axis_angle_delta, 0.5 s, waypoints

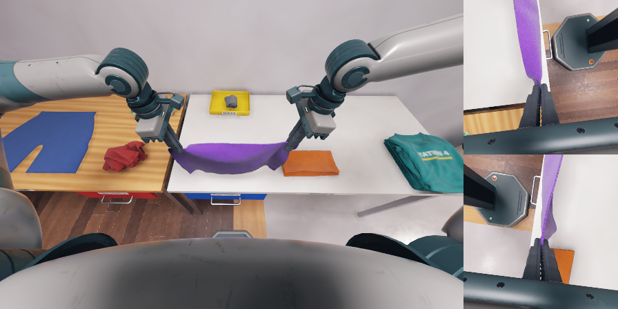R 423 -187 1153, 0 14 -99, 100 0 0, 3. L 423 182 1138, 0 -11 -99, -100 0 0, 4. Base. Head 0 57. Camera 125 0 1566, 54 0 -84, 0 -100 0

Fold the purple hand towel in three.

right position: -0.1 -0.1 -1.1; rotation: 0.20 -0.92 0.34 0.1; gripper: 0.0
left position: -0.1 0.2 -1.1; rotation: 0.10 -0.29 -0.95 0.2; gripper: 0.0
base: 0.0 0.0 0.0
head: -0.1 0.0
